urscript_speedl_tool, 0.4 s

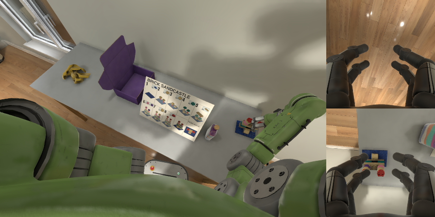R 507 666 220, 0 100 0, -95 0 33, 45, tips 19 -31 147, 18 31 147, -18 31 147, -18 -30 147. L -496 660 29, 0 100 0, -17 0 -98, 46, tips 18 31 147, 18 -31 147, -18 -31 147, -18 31 147. Base. Camera 881, 0 89 45, 100 0 0

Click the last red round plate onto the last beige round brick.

halt
